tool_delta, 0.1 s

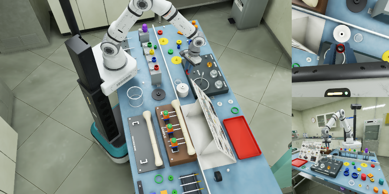R 191 1250 1048, -19 97 -17, -56 3 83, 21. Base. Camera 1466, -4 82 56, 100 5 0

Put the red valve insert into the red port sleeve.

R527552500495499514479 B500500500
